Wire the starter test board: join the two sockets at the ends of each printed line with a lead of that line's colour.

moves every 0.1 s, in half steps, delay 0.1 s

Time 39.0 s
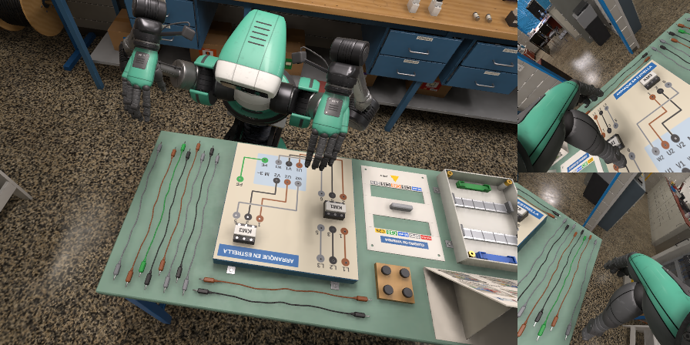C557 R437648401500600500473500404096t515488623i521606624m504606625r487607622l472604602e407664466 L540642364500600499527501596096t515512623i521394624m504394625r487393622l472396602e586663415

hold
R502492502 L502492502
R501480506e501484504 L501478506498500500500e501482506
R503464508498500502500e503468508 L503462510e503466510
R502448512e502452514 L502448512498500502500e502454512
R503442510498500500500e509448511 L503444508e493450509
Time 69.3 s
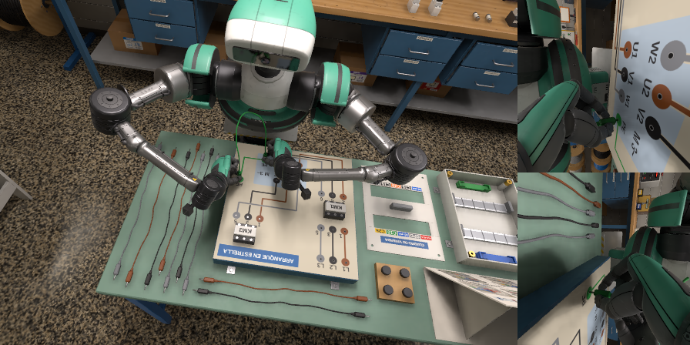C557 R493702379565570529461498592000t514537624i516559625m506545563r490543556l478542551e410648391 L517702397443571541446505416001t514465624i516443625m507455564r490457557l478458551e610667368

Li502513495
hold
hold
hold
hold
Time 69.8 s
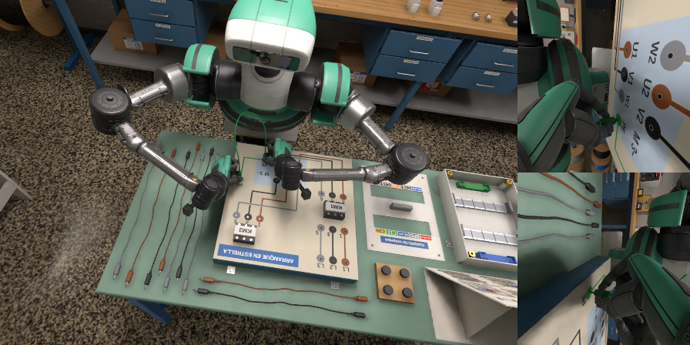C557 R493702379565570529461498592000t514537624i516559625m506545563r490543556l478542551e410648391 L517702397443571541446505416001t515464624i516443625m507455563r490457556l478458551e610667368

hold
hold
hold
R502506500
R502514500
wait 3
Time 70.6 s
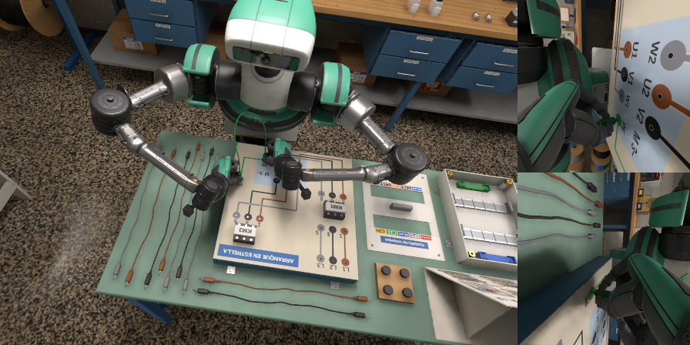C557 R493703379565570529461498592000t513537624i516559625m506545563r490543556l478542551e410649391 L517702397443571541446505416001t515465624i516443625m507455563r490457556l478458551e610667368

R500502500t503510497i502489497 L500500500t502491497i501510497
R500498502t501503499i501496499 L500498500t501497499i501503499
R500496502t500499500i500501500 L500496500t500501500i500499500
R502494500t500499500 L500494500t500501500i500499500
R504482501498498500500t499498500i499502500 L500484502498502502500t500502500i500499500
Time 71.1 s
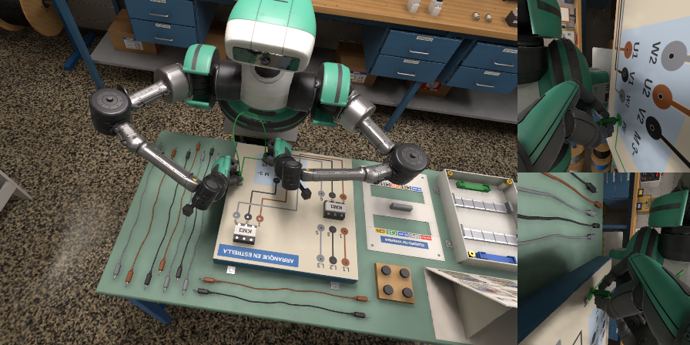C557 R493703379565570529461498592002t513536624i516561626m506545563r490543556l478542551e410649391 L517701397443571541446505416003t515466624i516441626m507455563r490457556l478458551e610667368

R506470503t500498500i500502500 L497474504496506503500t500502500i500498500
R505466505498498502500t500497500i500503500 L497470506495508505500t500503500i499497500
R505470505498498502500t500497500m500500501 L497474506495506505500
R504482503t501497500m500501504r500498503l500499501 L499484504i499497500m500501503r500501502l500501501
Rt501497500m500499507r500498506l501498505 Lr500502504l501503503
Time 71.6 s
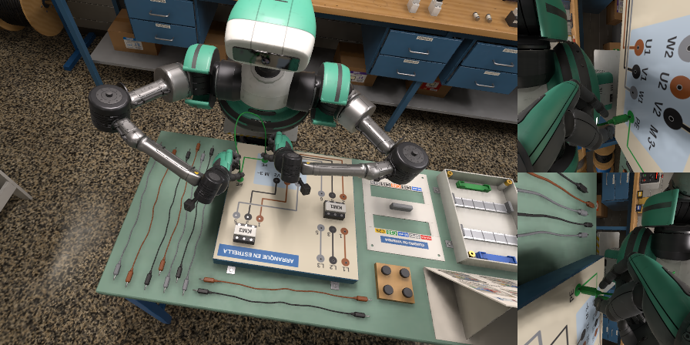C557 R495696379564571529459500591008t513532624i516564626m506545564r490542556l478541551e411646392 L517695398442571541442500418008t515469624i515438626m507455563r490457557l478458551e609664367

Rm500499504r500499505l500498504 L500500500m500501507r500501504l501502505
Rm500499506r500500503 Lt500501501m500501504r500500504l500501503
R500500500m500499504r500500502l500499505 Lr500500504l500500502
Rt501500501m500499504r500500502 Lm499500502l500500502
Rm500500502r500500502
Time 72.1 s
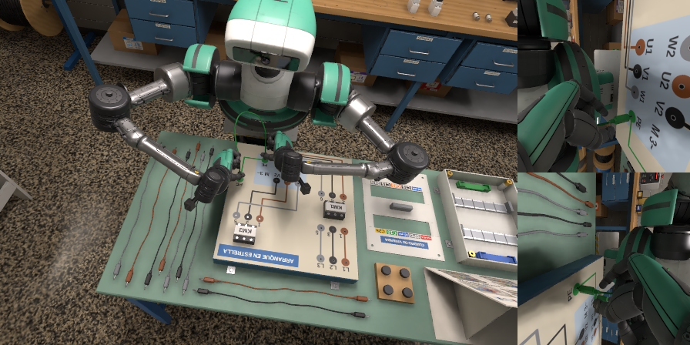C557 R495696379564571529459500591009t514530624i516564626m507543572r490541563l478539558e411646392 L516695398442571541443500418009t514470625i515436626m507457569r490459563l479461556e609664367

Rt501504500i500494500m500500502r500499503 Lt501495500i501506500m499500505r500501503l500500503
Rt500506500r500499503 L498500498500502500500t501494500m500500504
R500500502t500506500i500493500 L497500496t501494500i501507500
Rt500505500i501493500 Lt500494500i501506500
Rt500505500i501493500 Lt500495500i501506500
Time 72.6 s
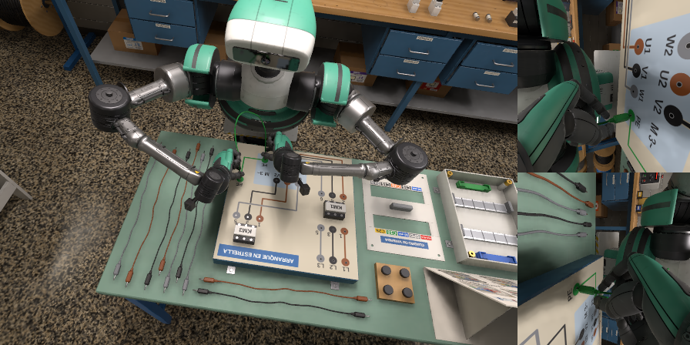C557 R495696380564571529459500591000t515536625i516557626m507543574r490540566l478539560e411646392 L516695397442571541442500419000t515464625i516443626m506457574r490460566l478461559e608665367

R500500500t500505500i501493499 Lt500495499i501506499
Rt500502499i501495499
Rt501510497i502487496m500500499r500500499l501501499 Lt501487496i502514495m500500498r500500498l501500499
R500504500t502518493i504480492m500500497r500500497l501501497 L500502500t502479492i504521491m500500497r500500497l501500497
R500508498t502523491i504477490e502498498 L502508502t502476490i504524489m500500497
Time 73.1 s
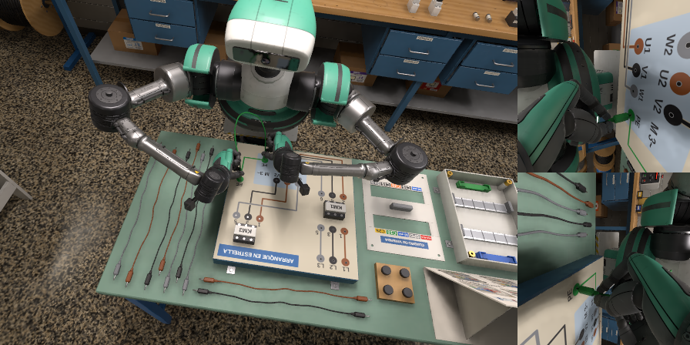C557 R495696380564571529459500591000t515537625i516552626m507543573r490540565l479539558e411646392 L516695397442571541442500419000t515461625i516446626m506456572r490459565l479461558e608665367

R501514496t503524491i505477490m500500497r500500497l501500497e502498498 L502514500m500500497r500500497l501500497
R501520494i504477489m500500497r500500497l501500498 L502520498m500500497r500500497l500500498
R501526492t504522491m500500497l500500498 L499522494m500500497l500500498
R499530492m500500497r500500497l500500498 L497524494m500500497r499500497l500500498
R499532490m500500497l500500498 L497524494
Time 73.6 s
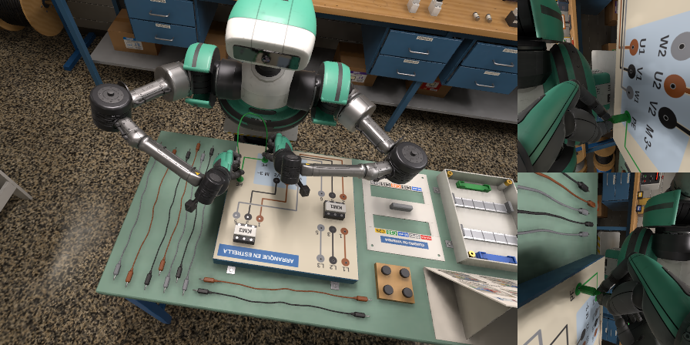C557 R495697380565570529459500591000t511543623i517550625m507543568r490540561l479540555e411646391 L517698397442570541442499419000t513460624i516445626m506456568r490460561l479461554e609666367

Ri504479490m500500497r500501497l500501498 L497520494m500500497r500500497l500499498
hold
R497532490m500500497r500501498l500501498 Lm500500497r500499498l500499498
hold
hold
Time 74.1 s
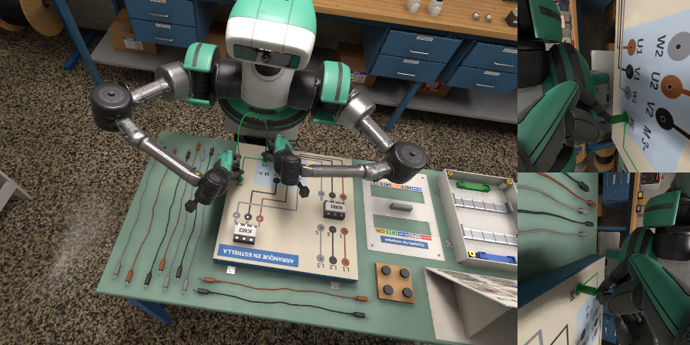C557 R495697379565570530459500591000t510543623i517550625m507543564r490541557l478541551e412646391 L517698398442570542442500419000t511460624i516445626m506456564r490459557l478459551e609666367

Rm500501499r499501499l500501499 Lm500499499r500499499l500499499
R497528490t507518493
R495508495t506511496i502487494m500501502r500500501l500500501
R492490501t505497500i500502499m500500506r500499504l501499503 Lr499499499
R494490499t505488501i499512500m500500508r500499508l501497506
R499494494t504487501i498514500l501498507
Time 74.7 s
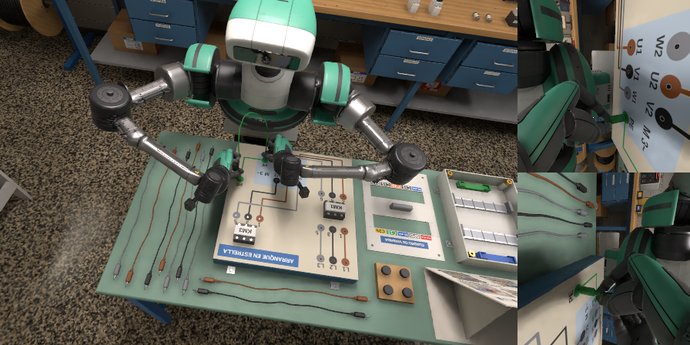C557 R494696380564571529459500591000t513539623i516553625m507544569r490540561l479540554e411645392 L516698397442570542442500419000t510459624i516445626m506455563r490458556l478458551e609666367

R501500494t503488501i498513500
R503502496500500498500t501495501i499505501m500500502r500500502l500500502
Rt500499500r500500502l500500501
Rm499500502
hold
Rm500500501
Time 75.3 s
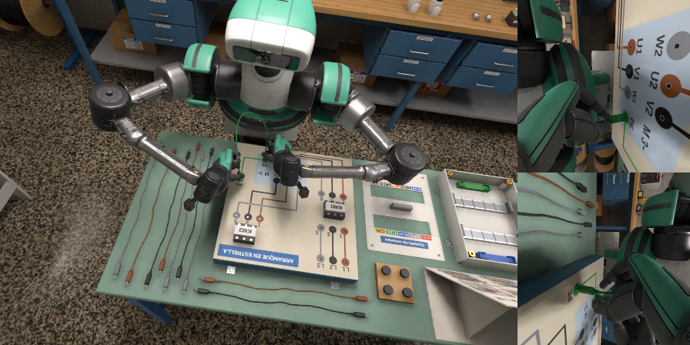C557 R494696379565571529459500591009t515529624i515564626m506543574r490540566l479539559e411646392 L516698397442570542441500419000t510459624i516445626m506455563r490458556l478458551e609666367

Rm500499501
R499502496
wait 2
R501500496
hold
Rt500504500i501493499
R496500497
R494500497t500504500i501494500
Rt499504500i500496500
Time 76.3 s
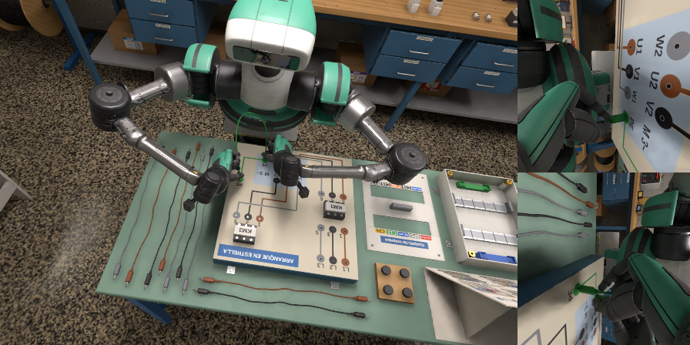C557 R494696379565571529459500591002t515533624i516558625m506543574r490540566l479539559e410646392 L516698397442570542441500419000t510459624i516445626m506455563r490458556l478458551e609666367

R498502498i500496500
Rt500504500i501495500
Rt500504500i500495500
Rt500504500i500498500
R503504496t501505499i501493498r500500499
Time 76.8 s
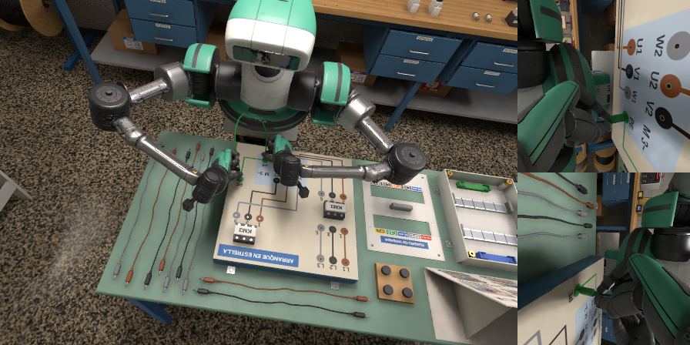C557 R494696379565571529459500591000t514536625i516554626m506543574r490540566l479539559e410646392 L516698397442570542441500419000t510459624i516445626m506455563r490458556l478458551e609666367

R503510496t502515495i503484494m500500497r500500497l500501498
R505518495t503523491i504478490l501500497
R503524492t504526490i505477489m500500497r500500497l501500497
R501530492i504477489m500500497r500500497l501501498
R501534490m500500497r500500497l501500498
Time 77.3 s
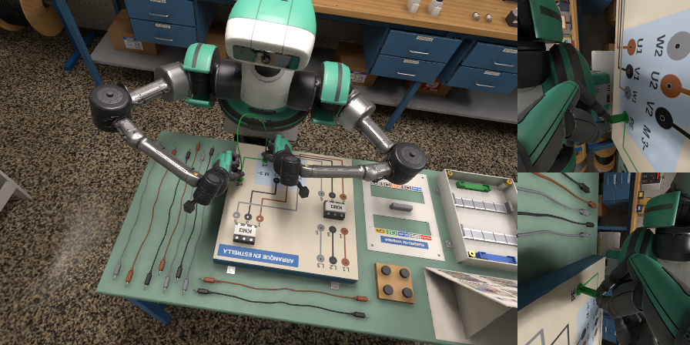C557 R494698379565570529459500591000t510537624i517552626m506543570r490540562l479539556e411647391 L516698397442570542442500419000t511459624i516445626m506455563r490458556l478458551e609666367

R503534490m500500497r500500497l500500498
Rm500500497r500500497l500500498
hold
Rm500500497r500501497l500501498
hold
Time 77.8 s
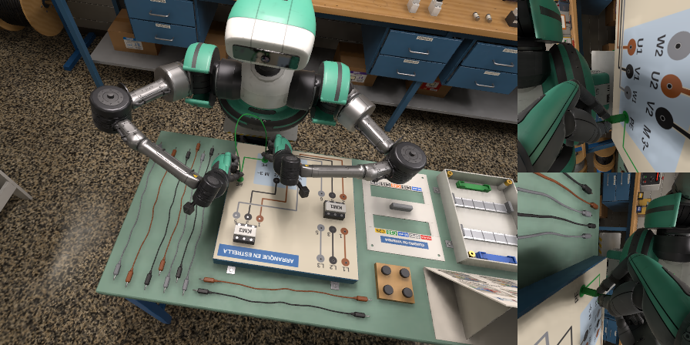C557 R494699379565570530459500591000t509539624i516553626m506543565r490541558l479540553e411647391 L516698397442570542442500419000t511459624i516445626m506455563r490458556l478458551e609666367

hold
R503508496m500501498r500501499l500501499e500492502 L501504496r500499500
R498490498t508516494i504482492m500500501r500500501l500500501 L504490497t506485494i503518492m500500502r500500501l500501501
R489474492t507503499i501497498m500500506r500499504l501499504 L513472492t505499498i501504497m500503504r500501504l501501503
R476460485t505492500i499511500m500500509r500499507l501498506 L524452485500498500500t503509500i499492499m500501509r500502508l500501505e519472513
R457452472496500501500t503489501i498517502m500499507l500499505 L533426478500496498500t501511501i499490500m500500505r500501505l501501505e524462517
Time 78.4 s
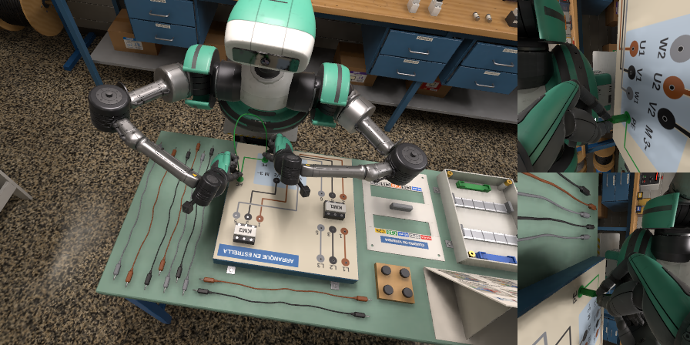C557 R492695378565570529459500591000t513540623i517549624m506543568r490540560l479540554e410645393 L518695396442571541442500419000t515460623i517447625m506457566r490458558l478459553e611664368

R445454460494498503500i498513501m500500502r500500504l500499504 L538408475503492492500m500500504l500501503e520462517
R434458447481494508500m500500502l500500502 L531390476508484483500m500500502r500500502l500500502e514456514
R432470438470490514500t500498500r500500502 L525380481516474474500m500500503l500500502e507448511
R430480432459486521500 L509372491519468466500r500500502
R433490430452484524500 L492374499521464460500m500500502r500500502
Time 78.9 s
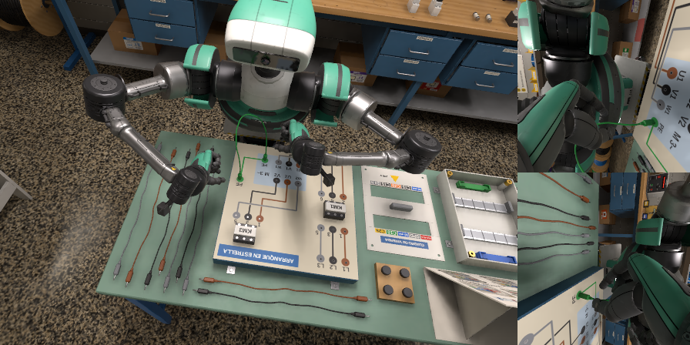C557 R476686365558579520455511588009t515530624i515564625m506543574r490540565l479539559e408639397 L526669391447576538455513412010t515471625i515436626m506457573r490459564l478460558e614652371

R436498433450484528500e500468516 L463388507522462459500l501500501
R440506437450482530500e500472514 L434412513522460459500r500501501
R445510440451480532500 L409448518522460459500
R449512441451480532500 L397480518523458461500l500501501
R451516441453480534500 L395504516523458461500
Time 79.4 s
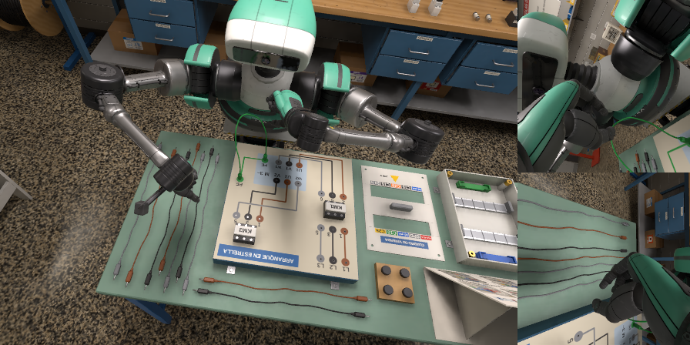C557 R460686348536593491436531570009t515529624i515564625m506543574r490540566l479539559e408634400 L513647394463585537495538408010t515471625i515435626m506457574r490460566l479460559e601638366

R451518441455478536500 L397516517521458460500
R451520441457478537500 L399528517521458460500e439468488
R451520441457478537500 L403536515521458460500
R449526441458476539500e497500504 L405544514522458459500
R450528439460476541500e497498504 L408550512519458460500
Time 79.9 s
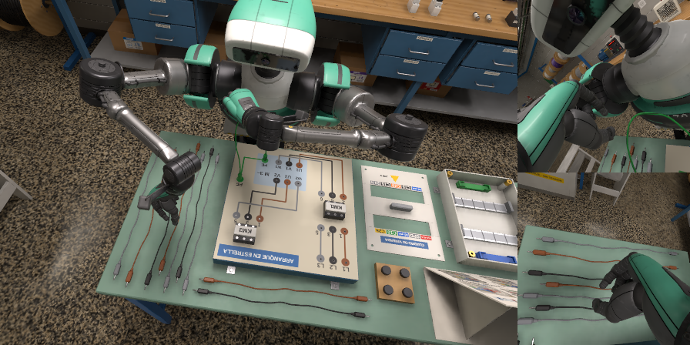C557 R446690332512591461415530544009t515529624i515564625m506543574r490540566l479539559e407633402 L488653398480588543542547423010t515471625i515435626m506457574r490460566l478461560e585631363

R448534435462476541500 L412558512519458460500
R445538432462476541500 L416564513521458460500
R446546434467478538500 L416570511521458460500
R449550441473482533500e494540485 L416576509519458460500
R460550452481488524500e499544480 L416584509520458458500
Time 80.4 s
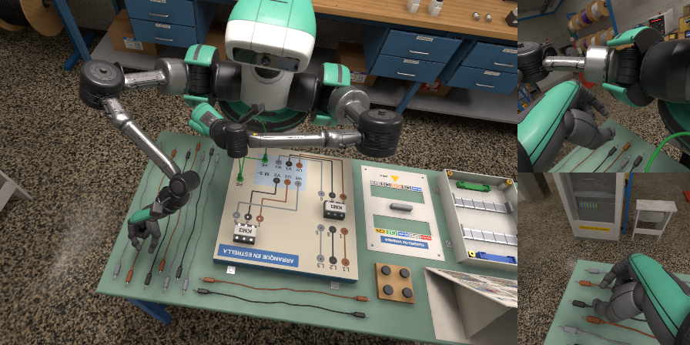C557 R431699314493576436402508520009t515529624i515564625m506543574r490540566l479539559e406638399 L467668402494584554580537452010t515471625i515435626m506457574r490460566l478461560e568628363

R472548466488494515500 L416590511519458460500
R485542480493496507500 L418598511519460460500
R493536491 L422606512519460462500e415534501
R499522496 L432604509516466468500e430556493
Re502504498 L446594509511474475500e447566491
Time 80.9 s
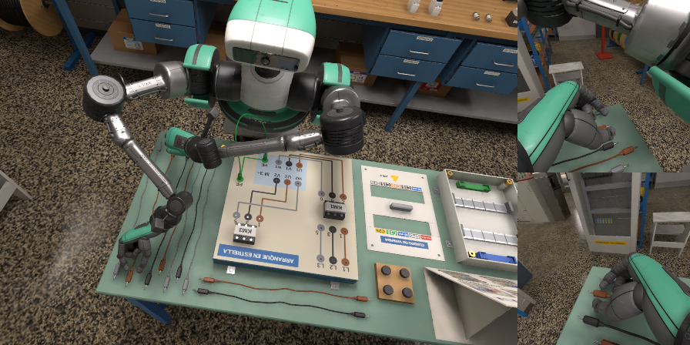C557 R426709308489570430401500515009t515529624i515564625m506543574r490540566l479539559e407644396 L447691405501574567599510487010t515471625i515435626m506457574r490460566l478461560e547634364

L463576507506482485500e465558491
L477562507503490492500e475552493
L487550504503494496500e487546492
L494536501500498498500e495538493
L498522502
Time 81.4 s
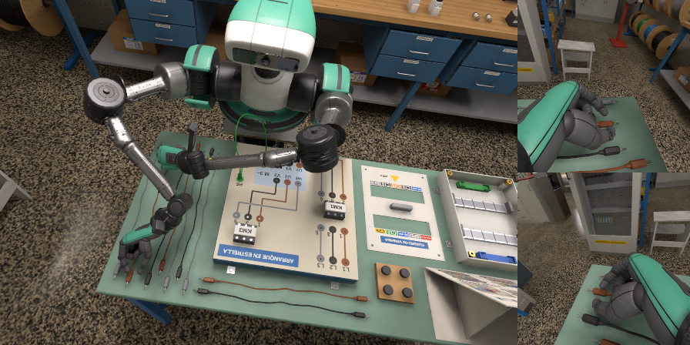C557 R426710307489570430401500515009t515529624i515564625m506543574r490540566l479539559e407644396 L439707406501570571600500499010t515471625i515435626m506457574r490460566l478461560e541647362

hold
R500500502
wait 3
R500498502
hold
R502498502
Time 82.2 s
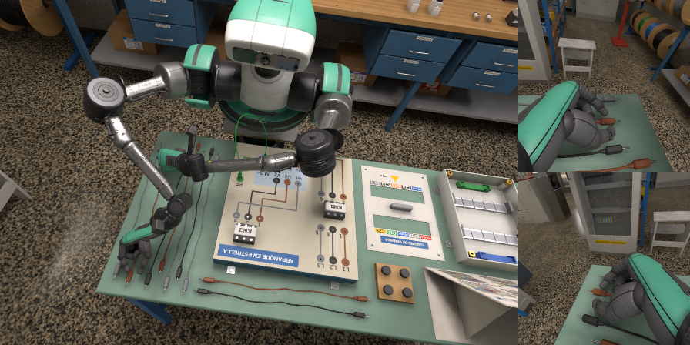C557 R426710308489570430401500515009t515529624i515564625m506543574r490540566l479539559e406644397 L439709407501571571600500498010t515471625i515435626m506457574r490460566l478461560e541648362

hold
hold
hold
R486508496500498500500 L489510507500504500500
R475518491 L480518511500506500500e477536503
R475526491502498500500 L480524513500506500500e482544502
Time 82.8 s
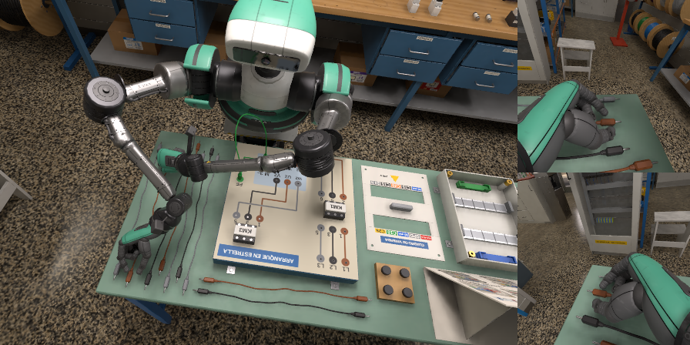C557 R424711307490570430401500515009t515529624i515564625m506543574r490540566l479539559e406645397 L437711408503571571600500496010t515471625i515435626m506457574r490460566l478461560e539651362

R487526494 L489524507e488534500
R496520499 L496520503500502500500e492524501
R500514500 L500516502e498518500
R500508500 Le502514498
hold
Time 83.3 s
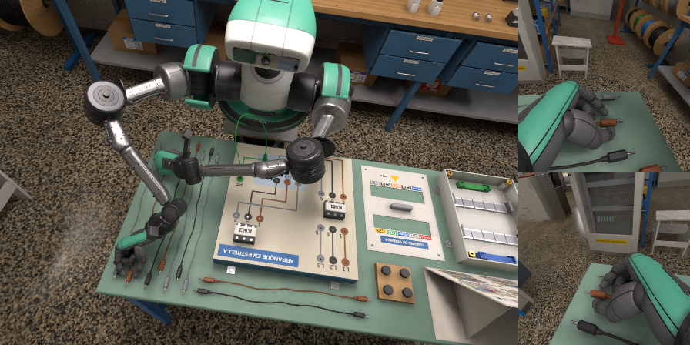C557 R422716306490571430401500514009t515529624i515564625m506543574r490540566l479539559e406647396 L436715409504571571600500494010t515471625i515435626m506457574r490460566l478461560e537657362

hold
L500500500
Rt499503500i500498500 Lt500496500i500504500
Rt499505500i500495500 Lt500493500i500506500
L500502500i501506500
Rt499505500i500495500 Lt500494500i501507500
